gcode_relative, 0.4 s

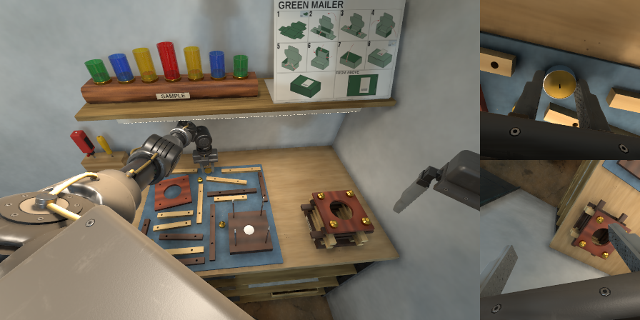R 404 -157 468, 0 0 -100, 19 98 0, 110. L 583 517 29, 0 0 -100, 60 -80 0, 37. Base. Head 32 46. Camera 119 43 762, 59 37 -72, 53 -85 0

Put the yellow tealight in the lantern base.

T2 G91 G1 X-4.1 Y-2.1 Z11.0 A5.6 B-10.9 C-0.5 S35.3
